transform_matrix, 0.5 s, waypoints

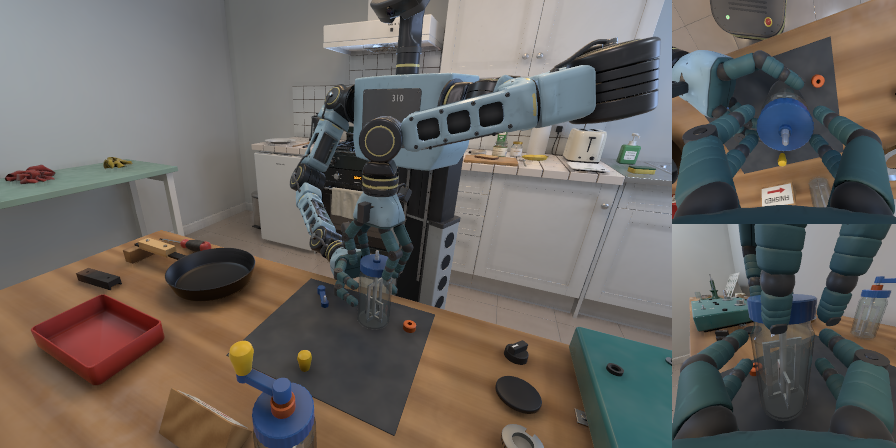R 402 237 75, 26 97 0, 97 -26 0, 73, tips 19 -45 131, 19 45 131, -19 45 131, -19 -45 131. L 404 241 132, -1 0 -100, -9 100 0, 60, tips 18 38 132, 19 -38 131, -19 -38 131, -19 38 131. Base. Camera 787 578 410, -60 -71 -37, -76 64 1
right matrix: 0.000 0.967 0.256 0.402 -0.002 -0.256 0.967 0.237 1.000 -0.001 0.002 0.075; gripper: 0.073; thumb: 0.019 -0.045 0.131; index: 0.019 0.045 0.131; middle: -0.019 0.045 0.131; ring: -0.019 -0.045 0.131
left matrix: -0.996 -0.087 -0.006 0.404 -0.087 0.996 0.002 0.241 0.006 0.002 -1.000 0.132; gripper: 0.060; thumb: 0.018 0.038 0.132; index: 0.019 -0.038 0.131; middle: -0.019 -0.038 0.131; ring: -0.019 0.038 0.131
base: 0.000 0.000 0.000

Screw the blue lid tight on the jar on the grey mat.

right matrix: 0.000 0.967 0.256 0.402 -0.002 -0.256 0.967 0.237 1.000 -0.001 0.002 0.076; gripper: 0.064; thumb: 0.019 -0.040 0.131; index: 0.019 0.041 0.131; middle: -0.019 0.041 0.131; ring: -0.019 -0.039 0.131
left matrix: -0.996 -0.087 -0.005 0.404 -0.087 0.996 0.001 0.242 0.005 0.002 -1.000 0.131; gripper: 0.050; thumb: 0.018 0.033 0.132; index: 0.019 -0.033 0.131; middle: -0.019 -0.033 0.131; ring: -0.019 0.033 0.131
